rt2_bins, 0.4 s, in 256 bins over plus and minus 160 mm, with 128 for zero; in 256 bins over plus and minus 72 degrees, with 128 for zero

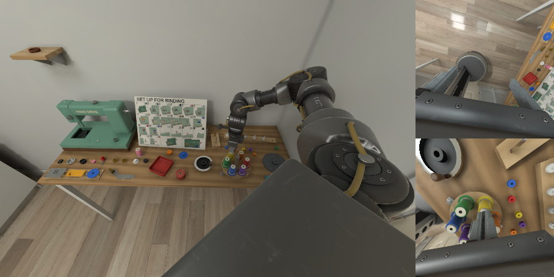R 437 -482 96, 0 0 -100, 57 -82 0, 4. L 378 281 482, 0 0 -100, 78 -62 0, 110. Base. Camera 110 -48 748, 53 -43 -73, -63 -78 0

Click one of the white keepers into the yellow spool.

0 128 128 126 128 128 128 255 128 128 128 128 128 128 0 128 128 128
